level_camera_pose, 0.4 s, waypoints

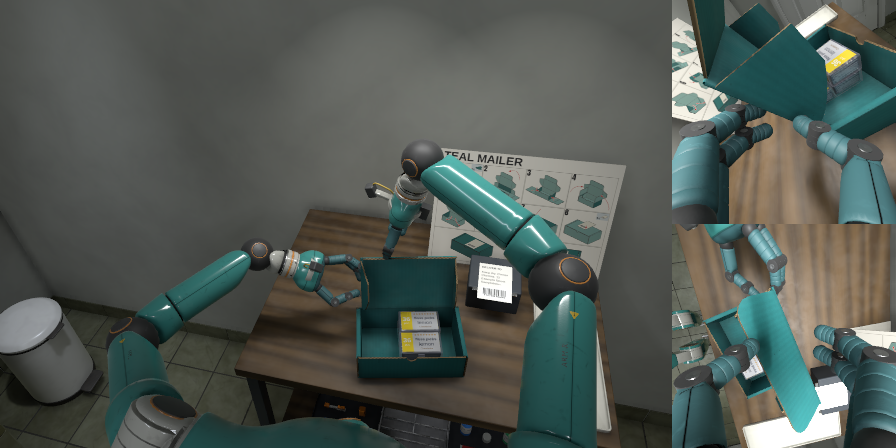R 76 727 780, -19 97 18, 37 -10 92, 54, tips 0 -33 145, 12 38 147, -12 38 146. L 1 861 783, 91 41 -5, -30 57 -77, 22, tips 0 18 141, 12 -25 145, -12 -19 144. Base. Camera 1791, -4 65 76, 100 6 0
R519682445481597518537490592054t500500500i500500500m500500500 L500715446591541495470557423022t500500500i500500500m500500500 B500500500

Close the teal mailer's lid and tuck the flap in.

R519682445482596519537489592059t500495500 L496715447591541495470557423048t500515505i500492501m500487503
